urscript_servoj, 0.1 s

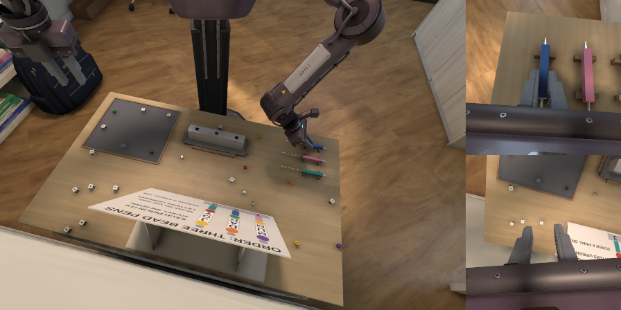R joints -10 125 15 122 -72 30 134, 385 -349 415, -1 1 -100, 0 100 1, 28. L joints 80 21 -142 91 -75 -35 67, 409 343 81, 24 66 -71, 94 -34 0, 11. Torso joints 737. Base. Camera 835 -51 786, -49 11 -86, 12 99 5
servoj([-0.1690, 2.1777, 0.2562, 2.1265, -1.2628, 0.5284, 2.3414]) # right
rq_move(189) # right
servoj([1.3991, 0.3649, -2.4838, 1.5913, -1.3157, -0.6131, 1.1636]) # left
rq_move(230) # left
set_torso([0.737])
set_base([0.000, 0.000, 0.0000])

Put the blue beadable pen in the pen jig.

servoj([-0.1554, 2.1885, 0.2148, 2.1375, -1.2332, 0.5299, 2.3608]) # right
servoj([1.4085, 0.3704, -2.4828, 1.6035, -1.3213, -0.6115, 1.1666]) # left
rq_move(255) # left
set_torso([0.738])
set_base([0.000, 0.000, 0.0001])
